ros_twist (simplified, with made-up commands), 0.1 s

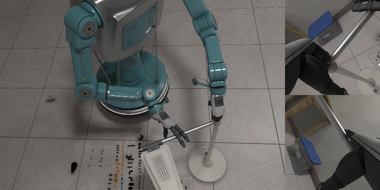R 552 -201 496, 53 -32 -79, 82 -5 57, 96, tips 15 -12 123, 31 147 91, 4 153 102. L 622 -17 559, -10 6 -99, -81 57 12, 37, tips 15 12 123, 20 -42 64, 0 -38 82. Camera 916 -558 1665, -45 31 -84, 68 72 -11

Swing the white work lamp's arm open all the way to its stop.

right_twist: {linear: {x: 0.125, y: -0.032, z: -0.002}, angular: {x: -0.01, y: 0.05, z: 0.28}}
right_gripper: {position: 0.096}
right_thumb: {thumb_x: 0.000, thumb_y: 0.000, thumb_z: 0.000}
right_index: {index_x: -0.035, index_y: 0.024, index_z: -0.017}
right_middle: {middle_x: 0.000, middle_y: 0.000, middle_z: 0.000}
left_twist: {linear: {x: 0.000, y: 0.000, z: 0.000}, angular: {x: 0.00, y: 0.00, z: 0.00}}
left_gripper: {position: 0.038}
left_thumb: {thumb_x: 0.000, thumb_y: 0.000, thumb_z: 0.000}
left_index: {index_x: 0.000, index_y: 0.000, index_z: 0.000}
left_middle: {middle_x: 0.000, middle_y: 0.000, middle_z: 0.000}
